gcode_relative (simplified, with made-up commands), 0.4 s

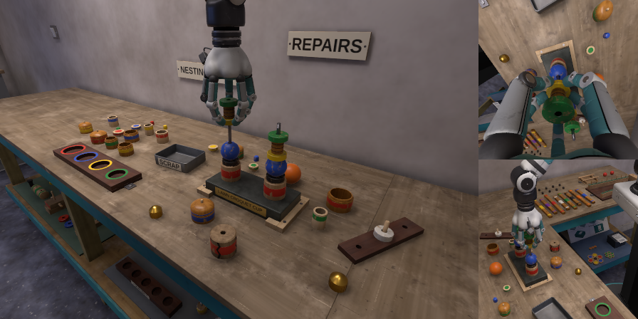R 588 71 201, 0 0 -100, 54 -84 0, 36, tips 0 -25 147, 24 -8 146, 15 22 147, -15 21 147, -25 -8 147. Base. Camera 232 -396 387, 57 69 -45, 77 -64 -1

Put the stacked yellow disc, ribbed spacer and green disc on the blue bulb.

G91 G1 X-0.3 Y0.1 Z-28.2 A0.0 B0.0 C0.0 S21.7
